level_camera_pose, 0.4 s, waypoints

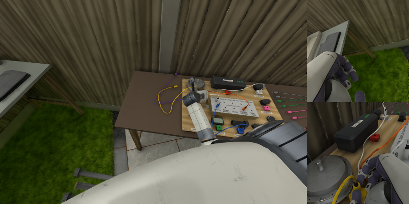R 303 632 522, -1 73 68, 100 -5 6, 1, tips 18 35 106, 20 59 108, 7 43 70, -10 42 61, -22 40 55. L -563 338 66, 0 100 0, 37 0 -93, 10, tips 17 -29 107, 18 -65 108, 6 -43 74, -10 -40 66, -21 -40 59. Base. Head -22 55. Camera 1475, 0 82 57, 100 0 0
R576658381499573568600495506001t500500500i500500500m500500500r500500500l500500500 L359585266500600500537500407010t500500500i500500500m500500500r500500500l500500500 B500500500 E500500

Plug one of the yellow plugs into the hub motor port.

R576658381499573568600495506007t499497500i498503500m500501504r500499505l501499505 L359585267500600500537500407010i499500500
